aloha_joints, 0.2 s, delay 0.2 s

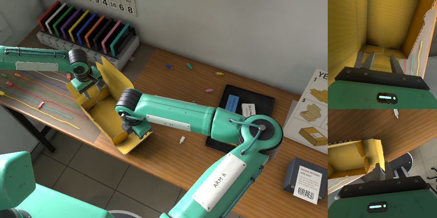R joints 93 27 -98 118 -91 83 -62, 459 -50 150, 1 0 -100, -46 -89 0, 14. L joints 100 40 -120 98 94 -65 -63, 606 228 79, 2 -1 -100, -89 46 -2, 48. Torso joints 649. Base. Camera 94 -314 1044, 47 20 -86, 34 -94 -4
[1.750, 0.700, -2.089, 1.706, 1.642, -1.135, -1.092, 0.43, 1.629, 0.479, -1.715, 2.053, -1.589, 1.442, -1.091, 0.13, 0.649, 0.000, 0.000, 0.000]

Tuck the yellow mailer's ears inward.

[1.742, 0.702, -2.094, 1.709, 1.634, -1.125, -1.089, 0.44, 1.593, 0.541, -1.752, 2.114, -1.652, 1.415, -1.084, 0.13, 0.649, 0.000, 0.000, 0.000]
